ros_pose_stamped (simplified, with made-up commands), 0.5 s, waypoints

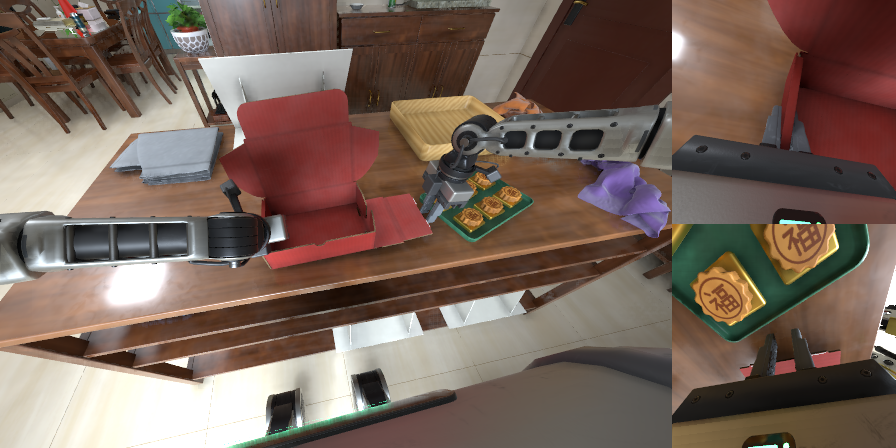R 443 -321 20, 1 9 -100, -100 1 0, 22. L 461 73 29, 65 -7 -76, -1 -100 8, 9. Base. Head -12 50. Camera 114 -15 439, 63 -13 -77, -20 -98 0
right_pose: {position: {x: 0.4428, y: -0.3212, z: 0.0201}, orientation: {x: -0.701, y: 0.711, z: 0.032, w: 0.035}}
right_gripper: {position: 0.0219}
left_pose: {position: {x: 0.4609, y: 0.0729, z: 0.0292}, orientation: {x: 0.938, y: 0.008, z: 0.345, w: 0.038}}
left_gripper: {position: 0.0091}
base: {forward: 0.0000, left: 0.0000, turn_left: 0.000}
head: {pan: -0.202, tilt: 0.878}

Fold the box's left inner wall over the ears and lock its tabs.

right_pose: {position: {x: 0.4435, y: -0.3056, z: 0.0138}, orientation: {x: -0.695, y: 0.706, z: 0.093, w: 0.096}}
left_pose: {position: {x: 0.4631, y: 0.0743, z: 0.0240}, orientation: {x: 0.933, y: 0.011, z: 0.357, w: 0.041}}
left_gripper: {position: 0.0000}
base: {forward: -0.0001, left: 0.0000, turn_left: 0.000}
head: {pan: -0.200, tilt: 0.878}
